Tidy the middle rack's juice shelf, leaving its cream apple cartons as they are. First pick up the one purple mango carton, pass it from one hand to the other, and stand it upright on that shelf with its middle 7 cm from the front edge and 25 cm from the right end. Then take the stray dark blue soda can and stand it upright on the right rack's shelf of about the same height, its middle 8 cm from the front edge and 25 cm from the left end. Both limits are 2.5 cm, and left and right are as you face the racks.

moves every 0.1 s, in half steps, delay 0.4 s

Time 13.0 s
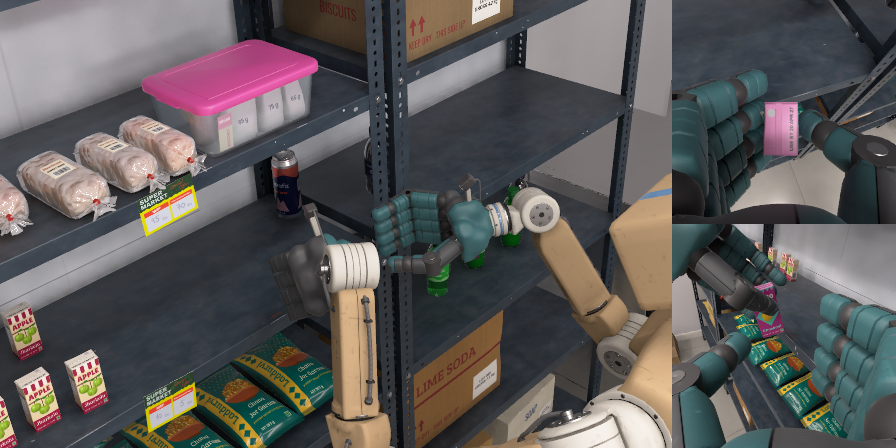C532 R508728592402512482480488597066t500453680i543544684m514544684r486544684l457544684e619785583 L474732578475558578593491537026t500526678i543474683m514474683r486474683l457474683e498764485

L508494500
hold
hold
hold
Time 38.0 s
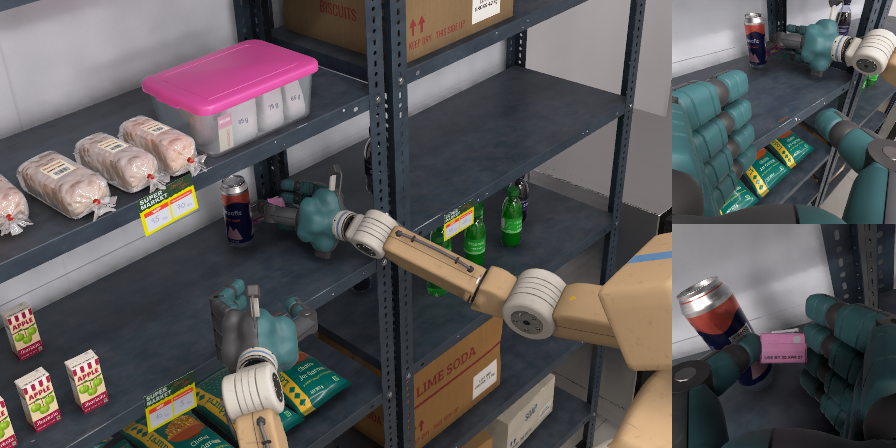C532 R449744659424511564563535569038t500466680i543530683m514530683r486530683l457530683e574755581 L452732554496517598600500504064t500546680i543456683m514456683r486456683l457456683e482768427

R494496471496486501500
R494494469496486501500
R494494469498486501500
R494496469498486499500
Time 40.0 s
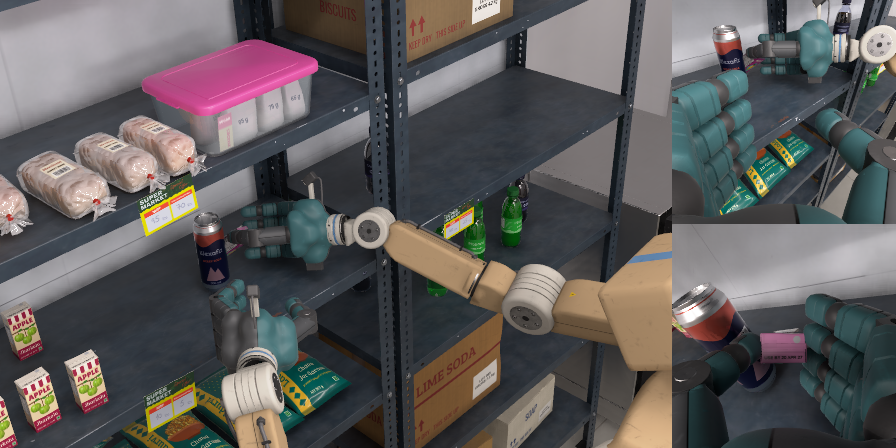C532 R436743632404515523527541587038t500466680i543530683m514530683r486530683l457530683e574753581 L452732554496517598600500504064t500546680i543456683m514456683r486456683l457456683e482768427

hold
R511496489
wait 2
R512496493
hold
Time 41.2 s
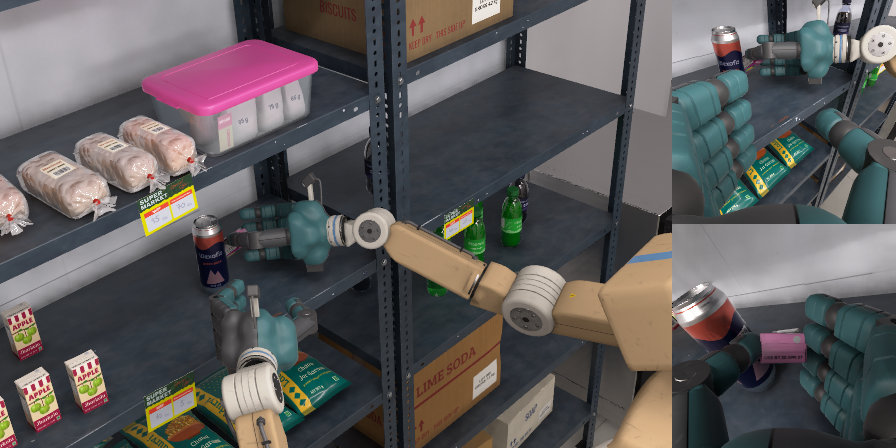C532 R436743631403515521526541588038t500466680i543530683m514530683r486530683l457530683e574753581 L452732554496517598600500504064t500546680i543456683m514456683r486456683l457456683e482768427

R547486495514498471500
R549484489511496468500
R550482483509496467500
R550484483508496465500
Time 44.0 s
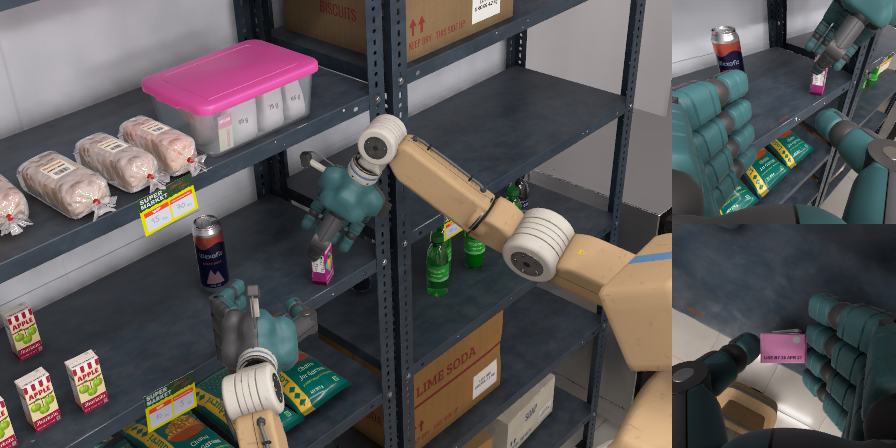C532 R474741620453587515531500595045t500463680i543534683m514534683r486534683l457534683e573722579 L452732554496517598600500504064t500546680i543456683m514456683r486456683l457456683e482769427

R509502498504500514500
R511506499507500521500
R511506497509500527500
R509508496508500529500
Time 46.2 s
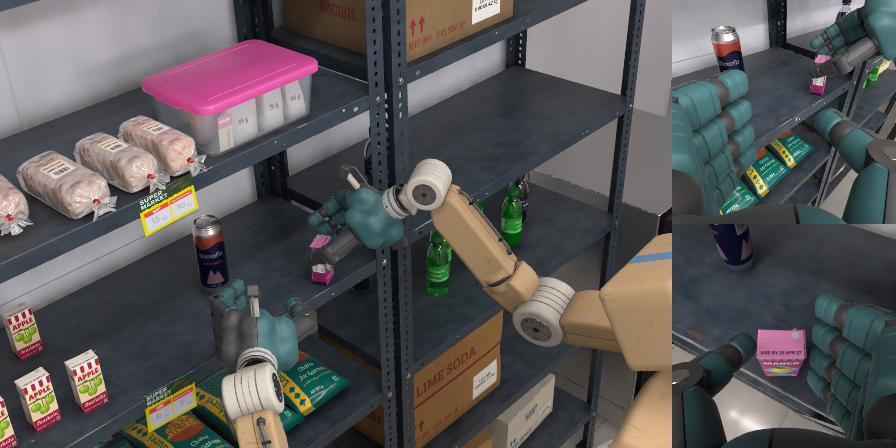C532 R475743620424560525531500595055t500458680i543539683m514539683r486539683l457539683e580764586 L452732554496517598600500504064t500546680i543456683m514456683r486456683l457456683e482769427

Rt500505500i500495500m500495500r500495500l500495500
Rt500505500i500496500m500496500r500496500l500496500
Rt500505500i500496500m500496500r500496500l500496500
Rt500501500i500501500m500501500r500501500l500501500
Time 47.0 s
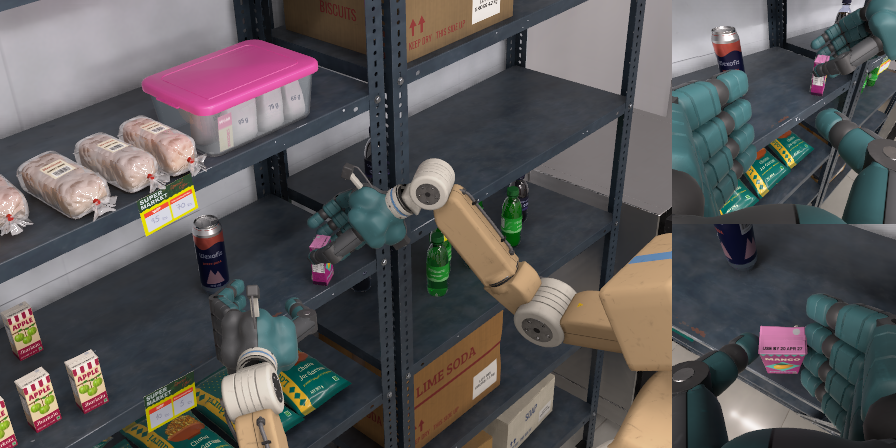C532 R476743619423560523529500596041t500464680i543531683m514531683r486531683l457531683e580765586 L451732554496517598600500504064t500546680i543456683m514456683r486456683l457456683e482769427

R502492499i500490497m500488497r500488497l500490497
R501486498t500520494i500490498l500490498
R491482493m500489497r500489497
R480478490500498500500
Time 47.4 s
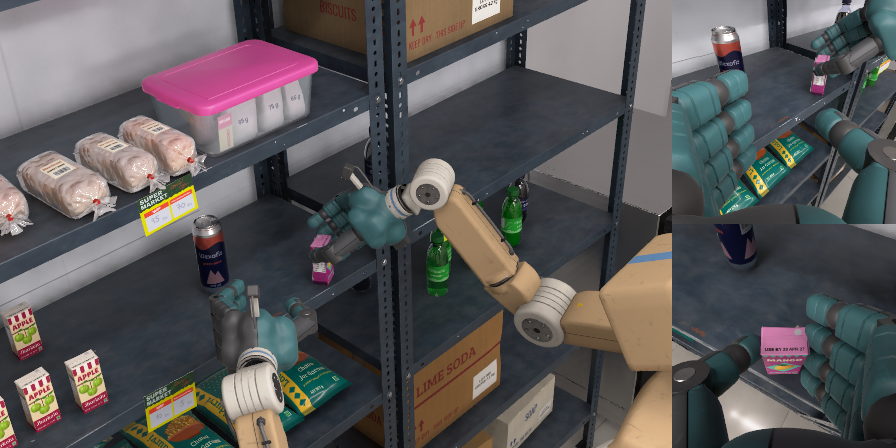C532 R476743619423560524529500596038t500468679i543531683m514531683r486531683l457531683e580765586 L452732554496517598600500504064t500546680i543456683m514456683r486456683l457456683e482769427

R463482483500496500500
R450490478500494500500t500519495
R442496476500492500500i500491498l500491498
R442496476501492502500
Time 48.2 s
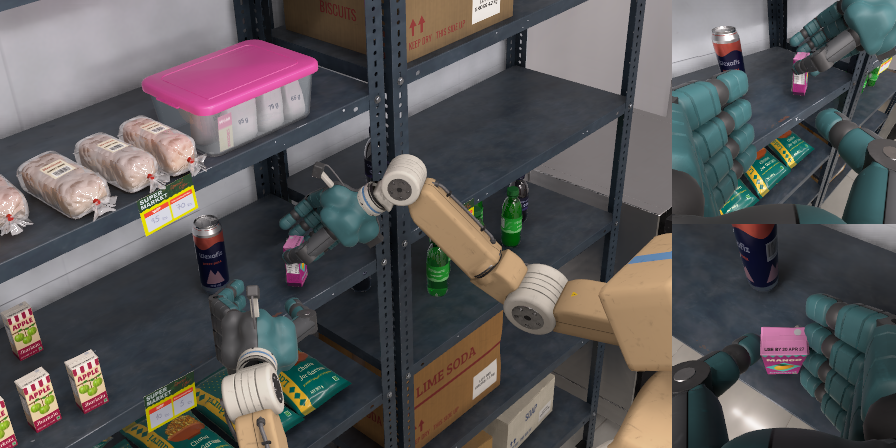C532 R461740614423561519524500597038t500467679i543531683m514531683r486531683l457531683e575754582 L451732554496517598600500504064t500546680i543456683m514456683r486456683l457456683e482769427

R501510496i500492498
R505504497t500517495
hold
hold
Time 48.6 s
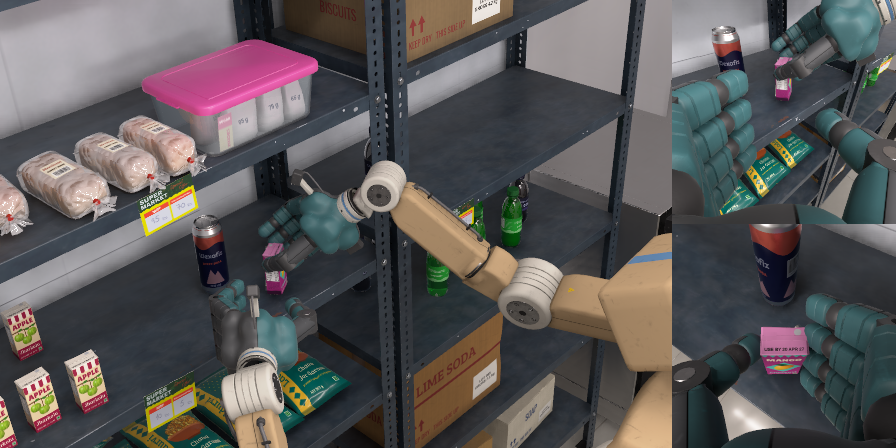C532 R453742611422560517522501598038t500467679i543531683m514531683r486531683l457531683e571748578 L451732554496517598600500504064t500546680i543456683m514456683r486456683l457456683e482769427

hold
R504500499500498500500t500509498i500496499m500495499r500495499l500496499
Rt500501500i500501500m500501500r500501500l500501500
Rt500499500
Rt500499500i500502500m500502500r500502500l500502500
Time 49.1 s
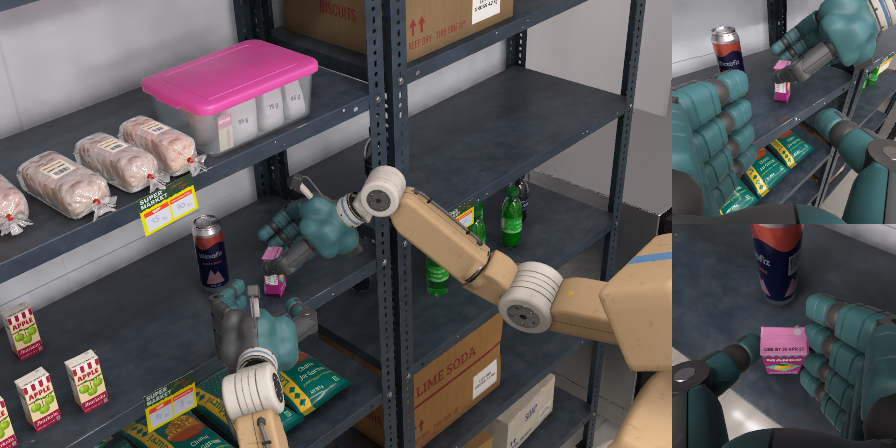C532 R453743611422560517522500598038t500467679i543531683m514531683r486531683l457531683e571749578 L452731554496517598600500504064t500546680i543456683m514456683r486456683l457456683e482769427

Rt500498500i500502500m500502500r500502500l500502500
Rt500498500i500503500m500503500r500503500l500503500
Rt500492500i500507500m500507500r500507500l500507500
Rt500491500
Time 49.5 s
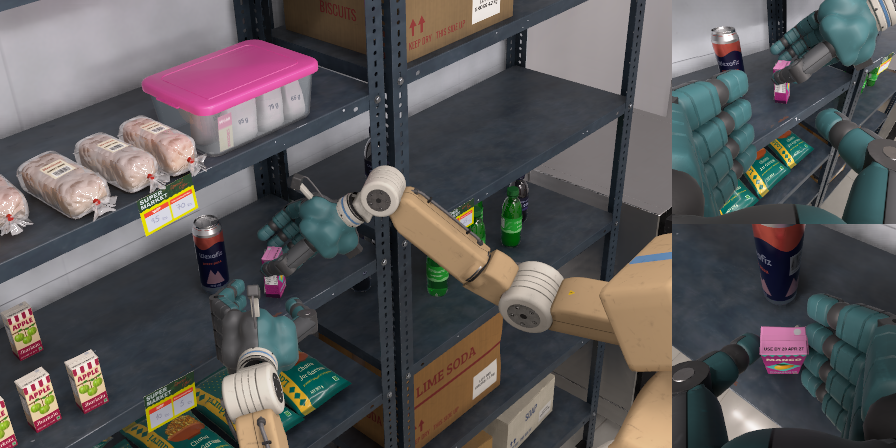C532 R453743611422560517521500598041t500465679i543532683m514532683r486532683l457532683e571749578 L452731554496517598600500504064t500546680i543456683m514456683r486456683l457456683e482769427

Rt500493501
Rt500496501
R509494496i500502500m500502500r500502500l500502500 L501496504499498502500
R516494496 L496496513498496501500
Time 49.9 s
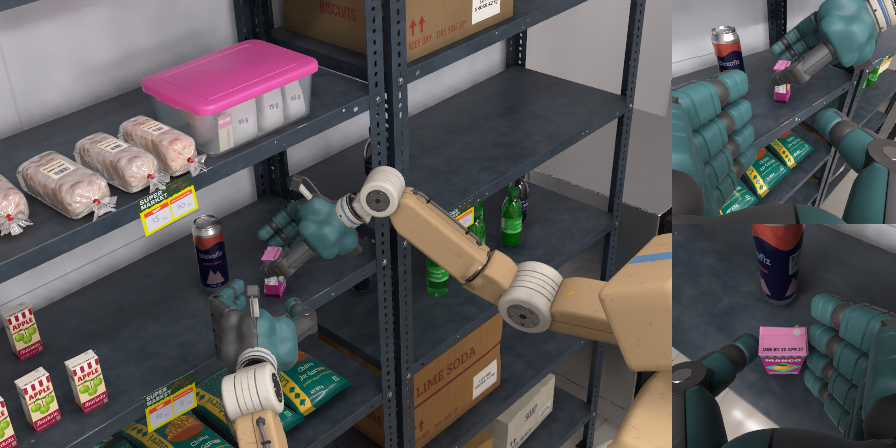C532 R452744611422560517521500598050t500461680i543537683m514537683r486537683l457537683e571749578 L451732554496517598600500504064t500546680i543456683m514456683r486456683l457456683e482769427

R526494495t500495500i500506500m500506500r500506500l500506500 L489494530496492499500t500506500i500494500m500494500r500494500l500494500
R539492494t500489500i500511500m500511500r500511500l500511500 L480494550494488498500t500508500i500493500m500493500r500493500l500493500
R555488490t500487500i500512500m500512500r500512500l500512500 L468494570490484499500
R568484486500498500500 L460494582489478501500
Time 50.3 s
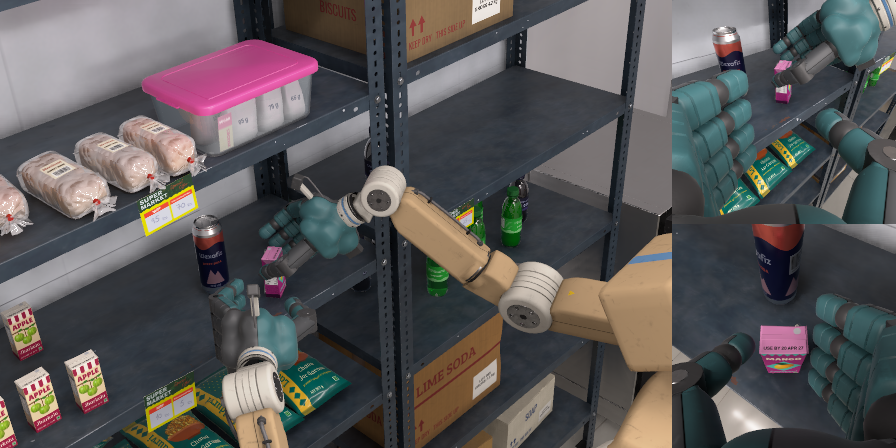C532 R453743611422560517521500598058t500456680i543540683m514540683r486540683l457540683e571749578 L451732555495518598600500505064t500546680i543456683m514456683r486456683l457456683e482769428

R578480482500494500500 L458492590488476499500
R585476478499492502500 L458492590486474498500
R590476475500490508500 L461492587486472498500
R592480476500488515500 L462494583487470496500
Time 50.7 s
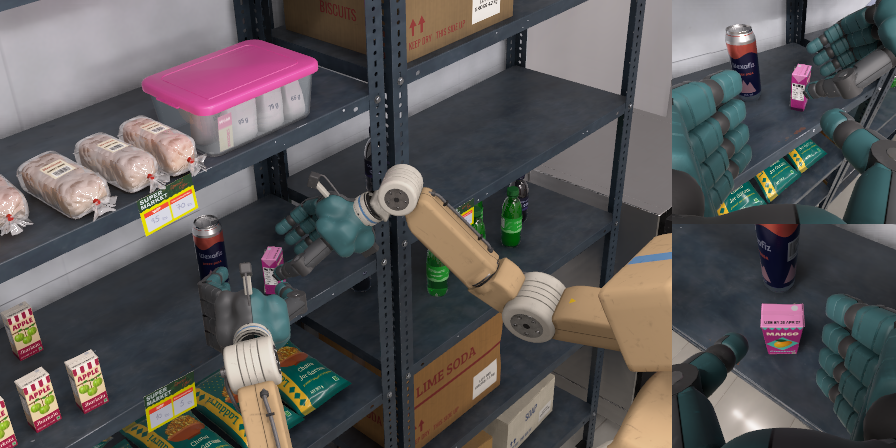C532 R462742609421559517521500598077t500448680i543551683m514551683r486551683l457551683e574756580 L444732567487523596599499514076t500552680i543450683m514450683r486450683l457450683e480772445

R591484473500488521500 L466494576487470496500
R586486474501488527500 L471494565487472496500
R585488472502488532500 L478494548488478497500
R585488472501488534500 L488494530492484500500
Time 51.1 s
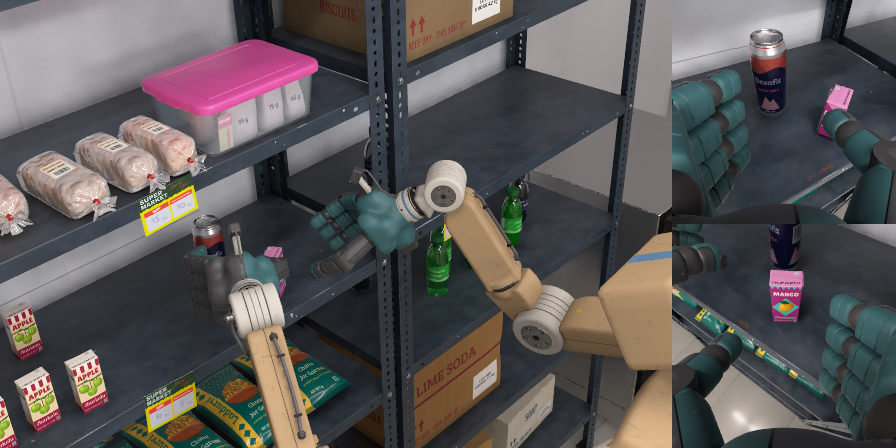C532 R480737605417555513516500599084t500444680i543553683m514553683r486553683l457553683e580767584 L434732587471534590595499531078t500553680i543450683m514450683r486450683l457450683e483770475

R583488471501488534500 L494496513498490501500
R582490473501488534500
R576490474502488530500 L501496498500498500500
R567490477503488528500
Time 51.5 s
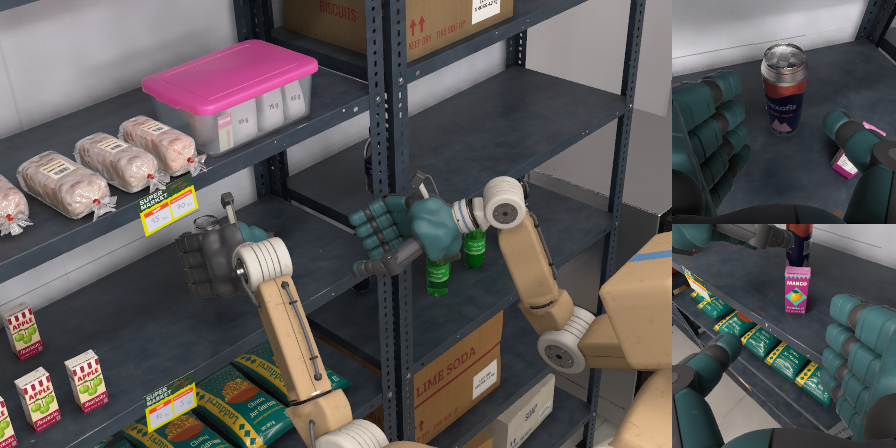C532 R499735600407535508509501600084t500443680i543553683m514553683r486553683l457553683e593784589 L428732600458543580589500546078t500554680i543450683m514450683r486450683l457450683e489760495

R552492484502492521500
R536496489500494515500
R519494491500496508500 L503498497
hold
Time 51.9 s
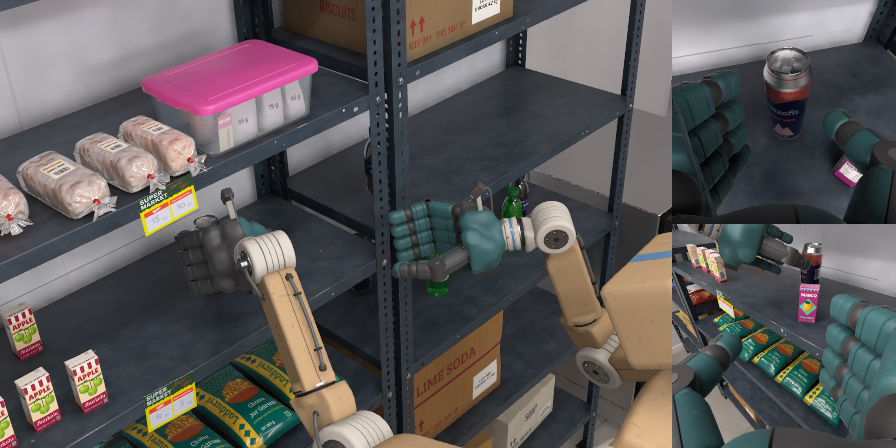C532 R515733594401513501501501600084t500443680i543553683m514553683r486553683l457553683e613798593 L427731602456544578587500549078t500554680i543450683m514450683r486450683l457450683e490758498

hold
hold
hold
hold
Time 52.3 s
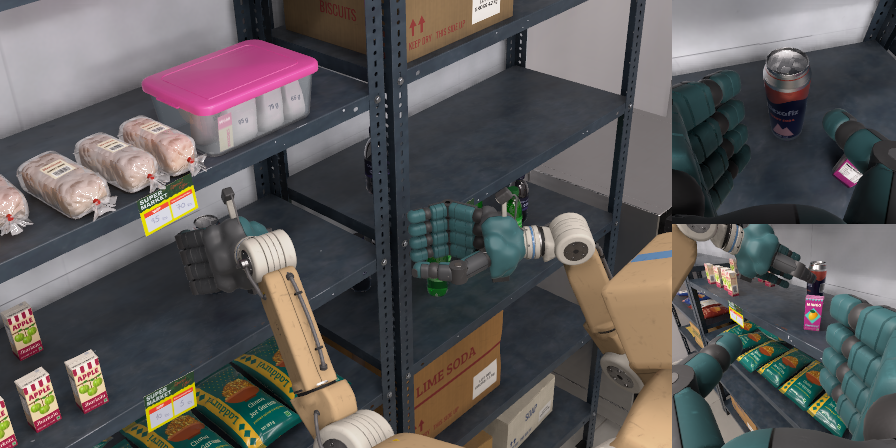C532 R522732592400503498498500600084t500443680i543553683m514553683r486553683l457553683e625803594 L428731602456544578587500549078t500554680i543450683m514450683r486450683l457450683e490758498

hold
hold
L501496496
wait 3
L501500502
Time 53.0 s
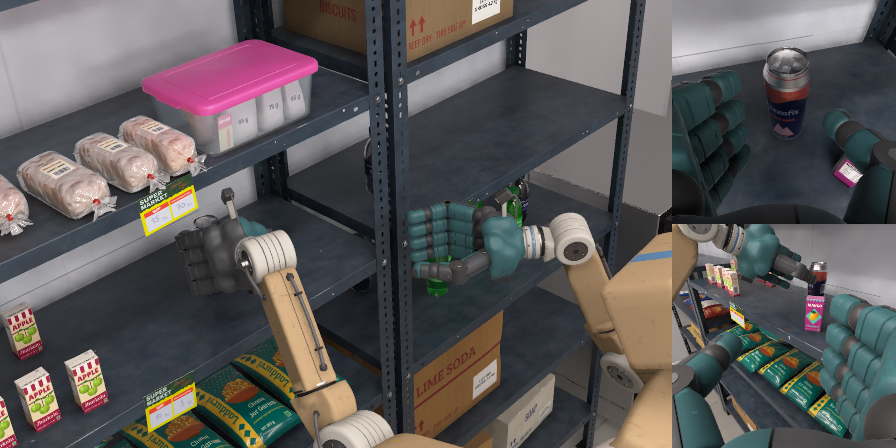C532 R522732592400504497497500600084t500443680i543553683m514553683r486553683l457553683e626803594 L427732602456544578587500549078t500554680i543450683m514450683r486450683l457450683e490758498

L499504510t500499500i500501500m500501500r500501500l500501500
R501498498 L496508522
L494512529
L488512536
L485510539t500497500i500503500m500503500r500503500l500503500
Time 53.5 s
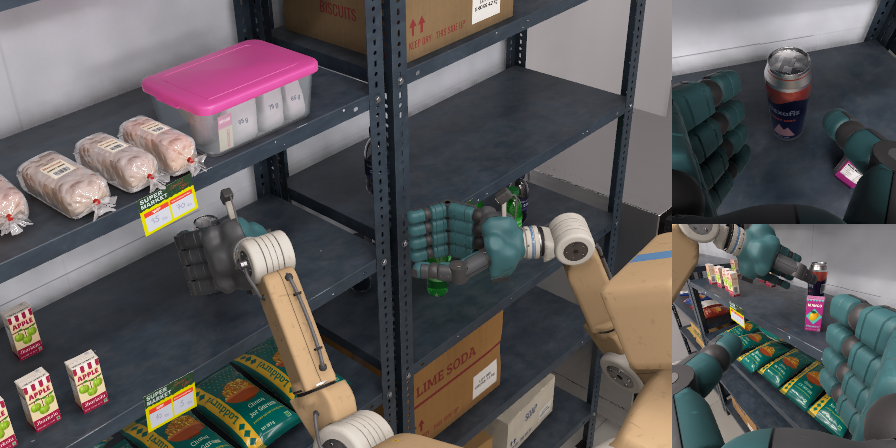C532 R522732592400504497497500600084t500443680i543553683m514553683r486553683l457553683e626803594 L427732602456544578587500549078t500553680i543450683m514450683r486450683l457450683e490758498

L485504537t500491500i500508500m500508500r500508500l500508500
L488500528t500488500i500512500m500512500r500512500l500512500
L493496517t500488500i500512500m500512500r500512500l500512500
L498496508t500497500i500501500m500501500r500501500l500501500
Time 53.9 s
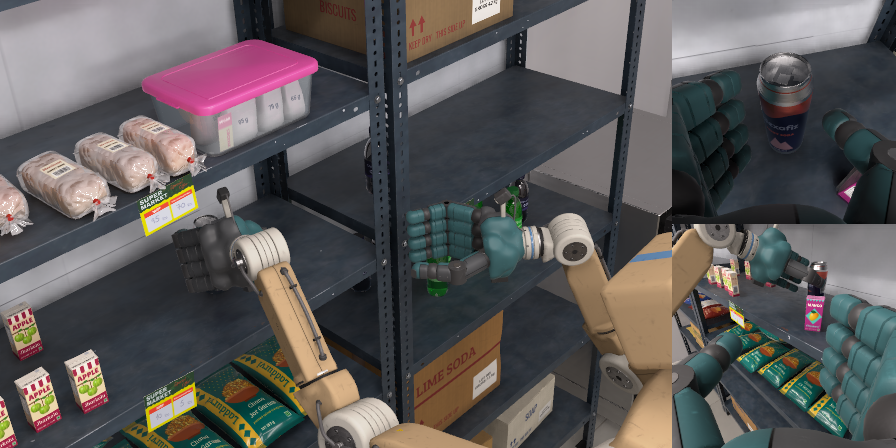C532 R521732592400504497497500600084t500443680i543553683m514553683r486553683l457553683e625803594 L424735610456544578587500549077t500553680i543450683m514450683r486450683l457450683e492756502

R503496497 L499496502t500488498i500503499m500503499r500503499l500503499
L502496499t500479495i500507499m500507499r500507499l500507499
Lt500470491i500513498m500513498r500513498l500513498
Lt500474492r500513498
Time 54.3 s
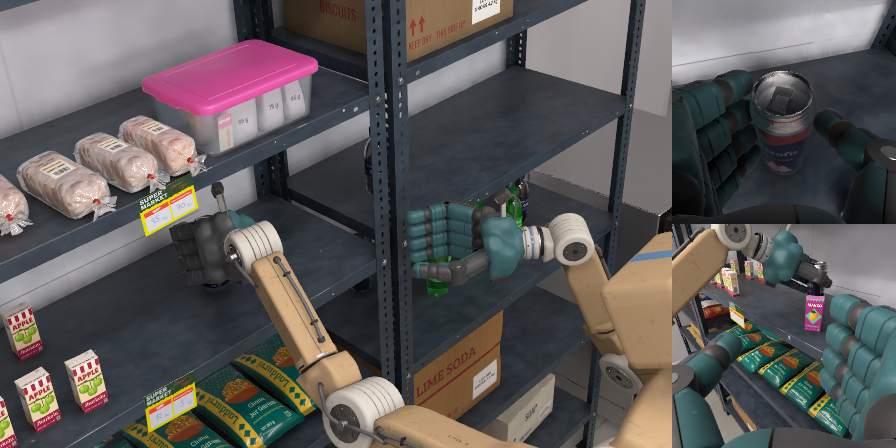C532 R521732592400503497497500600084t500443680i543553683m514553683r486553683l457553683e625803594 L421736616456544578587500549056t500543680i543462683m514462683r486462683l457462683e495749506

Lt500476493i500513498m500514498r500514498l500513498
L505494495502500499500t500478494i500512498m500513498l500512498
L507490491t500479495r500512498
L511484484t500481495i500511498m500511498r500511498l500511498
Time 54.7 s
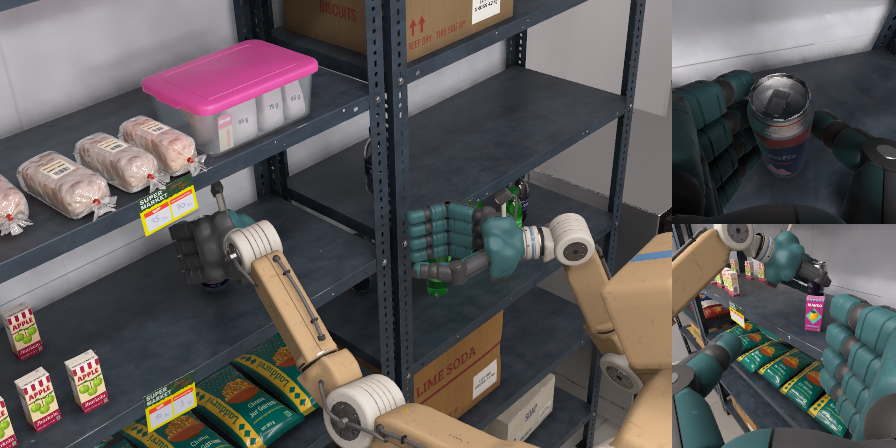C532 R522732592400504497497500600084t500443680i543553683m514553683r486553683l457553683e625803594 L420736616456544578587501549049t500537679i543462683m514462683r486462683l457462683e495748507

L517480476502502501500t500482496i500510498r500510498l500510498
L527480462502506501500t500483496i500509498m500510498l500509498
L533480449500510500500t500484496m500509498r500509498
L538482440500514500500l500508498
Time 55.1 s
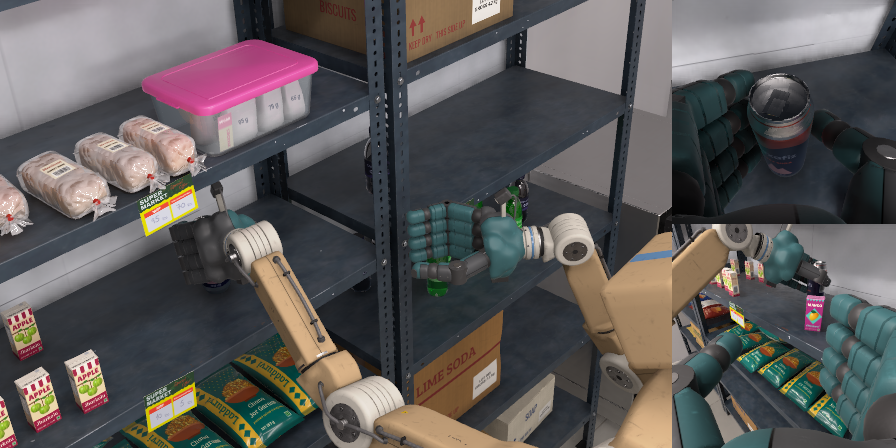C532 R521732592400504497497500600084t500443680i543553683m514553683r486553683l457553683e625803594 L421736616456544578587500549049t500538679i543463684m514463684r486463684l457463684e495749506

L543488437500516500500i500508498
L550492439500516500500t500485497
L559490444501518498500
L572490452501520498500
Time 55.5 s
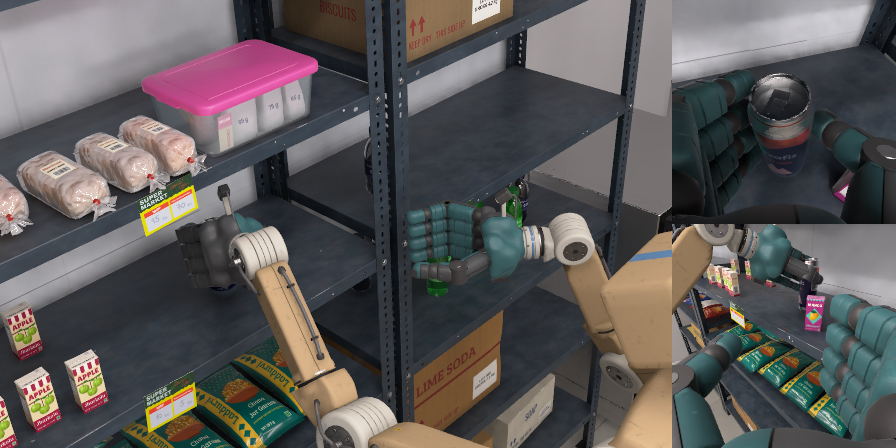C532 R522732592400504497497500600084t500443680i543553683m514553683r486553683l457553683e625803594 L426733607459543580589500545050t500538679i543463684m514463684r486463684l457463684e492755501

L580488458498522499500
L589488465498522499500
L594486470500522500500
L593484478500522500500
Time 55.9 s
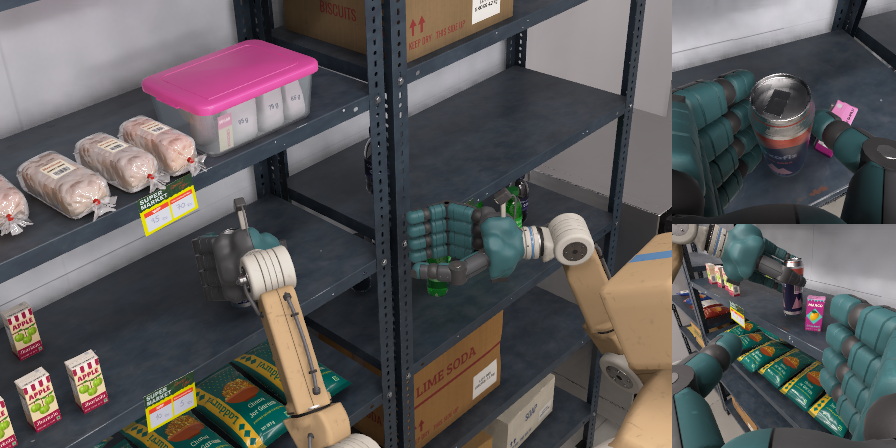C532 R521732592400504497497500600084t500443680i543553683m514553683r486553683l457553683e625803594 L438732595469543585594499534050t500538679i543463683m514463683r486463683l457463683e487763490

L596480485498520499500
L597476496498520499500
L599474503500518500500
L598474505500518500500
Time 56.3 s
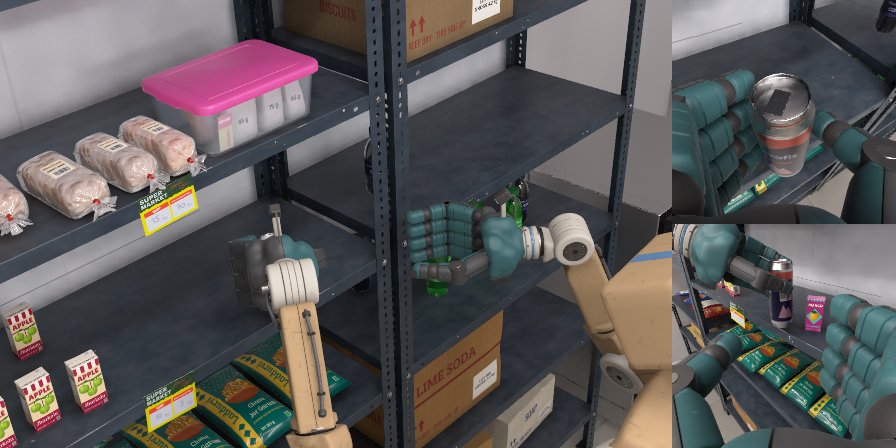C532 R521732592400504497497500600084t500443680i543553683m514553683r486553683l457553683e625803594 L457730588482543589598500520050t500539679i543463683m514463683r486463683l457463683e486768483

L596474504501518498500
L584476503501516498500
L572478502500514500500
L552484500500510500500
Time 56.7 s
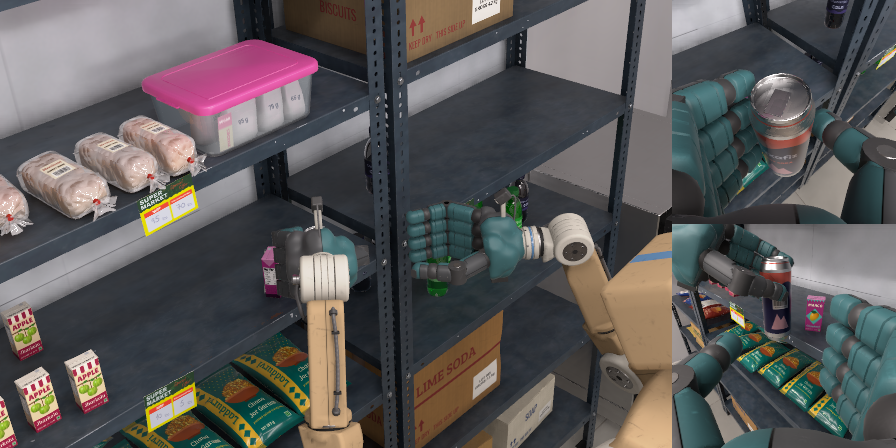C532 R521732592400504497497500600084t500443680i543553683m514553683r486553683l457553683e625803594 L477727587493543590600500507050t500539679i543463683m514463683r486463683l457463683e487769486

L532488498500506500500
L515492498
L505494495500502500500
hold
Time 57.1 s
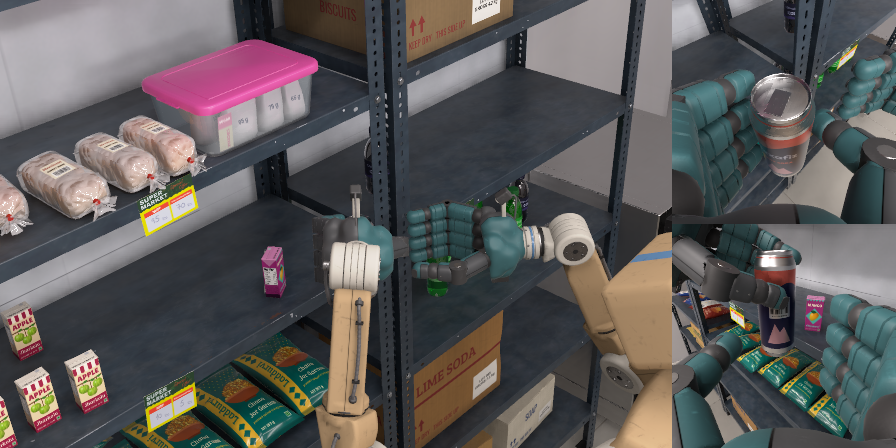C532 R522732592400503497497500600084t500443680i543553683m514553683r486553683l457553683e625803594 L495723589503543590600500497050t500539679i543463683m514463683r486463683l457463683e491769493

L501494496
R501496496
R493496494
R484496491
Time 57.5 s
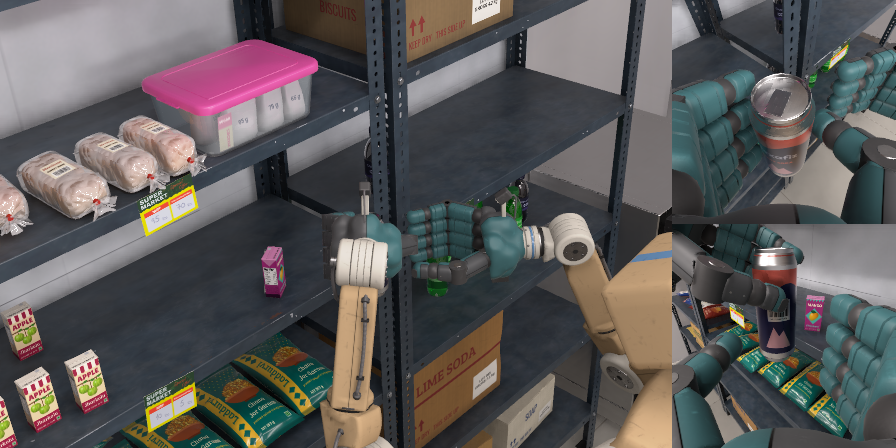C532 R522732592400504497497500600084t500443680i543553683m514553683r486553683l457553683e625803594 L497722589505543590600500495050t500539679i543463683m514463683r486463683l457463683e492768495

R468494487502500501500
R452494485
R442496484
R440498483502500501500t500503500i500497500m500497500r500497500l500497500
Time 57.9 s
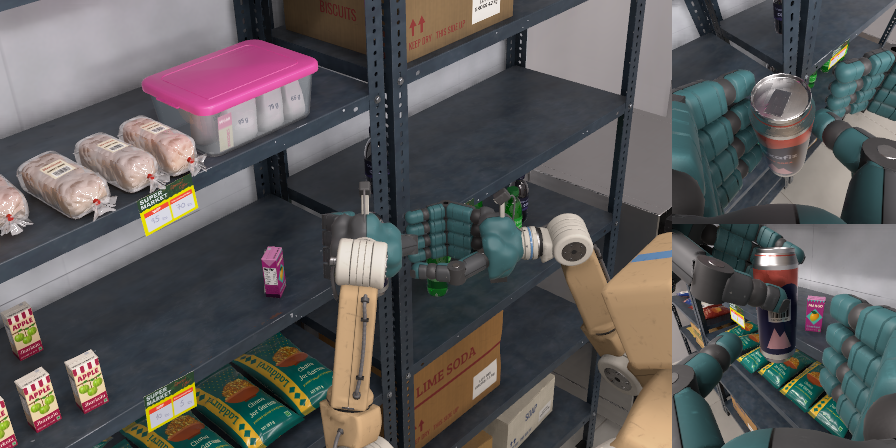C532 R520732592400503497497500600084t500443680i543553683m514553683r486553683l457553683e624803593 L498722589505543590600500495050t500539679i543463683m514463683r486463683l457463683e492768495

R447498487t500508500i500491500m500491500r500491500l500491500
R458498493t500512500i500488500m500488500r500488500l500488500
R474496497t500512500i500488500m500488500r500488500l500488500
R487498501t500512500i500489500m500489500r500489500l500489500
